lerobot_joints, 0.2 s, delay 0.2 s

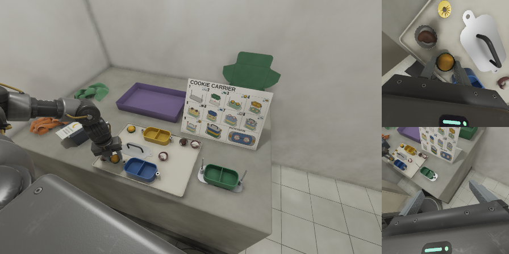R joints 111 81 -80 136 -63 17 -73, 434 -313 426, 45 55 -71, 77 -63 0, 110. L joints 82 77 -118 103 -55 -10 -22, 352 542 46, 0 0 -100, 70 -72 0, 43. Torso joints 833. Base. Camera 123 35 709, 62 29 -73, 43 -90 0
{"right_j1.pos": 110.7, "right_j2.pos": 80.9, "right_j3.pos": -79.8, "right_j4.pos": 135.5, "right_j5.pos": -62.6, "right_j6.pos": 16.7, "right_j7.pos": -72.7, "right_grip.pos": 100, "left_j1.pos": 81.7, "left_j2.pos": 76.8, "left_j3.pos": -118.0, "left_j4.pos": 103.2, "left_j5.pos": -55.0, "left_j6.pos": -9.8, "left_j7.pos": -22.1, "left_grip.pos": 39, "t1.pos": 833.0, "forward.pos": 0.0, "left.pos": 0.0, "turn_left.pos": 0.0}

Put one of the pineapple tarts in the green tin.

{"right_j1.pos": 110.6, "right_j2.pos": 80.9, "right_j3.pos": -79.9, "right_j4.pos": 135.4, "right_j5.pos": -62.5, "right_j6.pos": 16.5, "right_j7.pos": -72.8, "right_grip.pos": 100, "left_j1.pos": 88.1, "left_j2.pos": 72.3, "left_j3.pos": -115.3, "left_j4.pos": 113.8, "left_j5.pos": -65.3, "left_j6.pos": -11.0, "left_j7.pos": -5.4, "left_grip.pos": 39, "t1.pos": 833.5, "forward.pos": 0.0, "left.pos": 0.0, "turn_left.pos": 0.0}
